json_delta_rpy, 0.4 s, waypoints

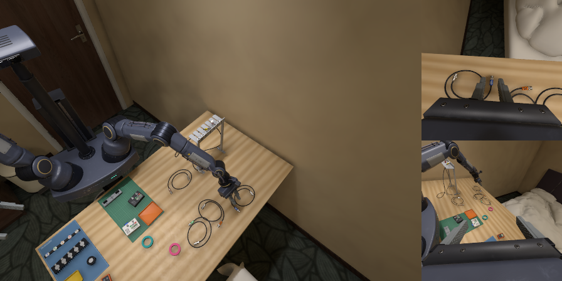R 341 -281 450, 51 74 -43, 86 -42 29, 110. L 678 521 110, 56 11 -82, 17 -98 -2, 27. Base. Camera 976 138 1271, -48 35 -80, 60 80 -1

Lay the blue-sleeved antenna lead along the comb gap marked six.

{"right": {"position": {"x": 0.0, "y": -0.1, "z": 0.0}}, "left": {"position": {"x": 25.3, "y": -2.0, "z": -89.1}, "rotation": {"roll": -1.2, "pitch": 1.9, "yaw": -2.3}}, "base": {"forward": 0.1, "left": 0.0, "turn_left": 0.0}}
